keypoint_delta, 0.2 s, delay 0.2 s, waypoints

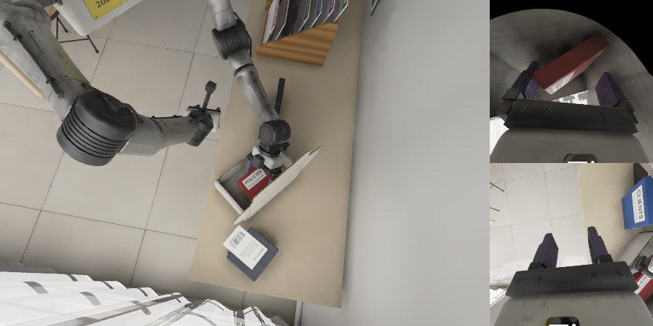R -92 927 492, 10 75 66, 99 0 -15, 52. L 81 1057 322, -19 79 -59, 61 -37 -70, 94. Camera 1891, 2 94 33, 100 -3 0

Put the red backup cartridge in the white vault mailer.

R500501499500498501500498501 L502500497493511510496497507
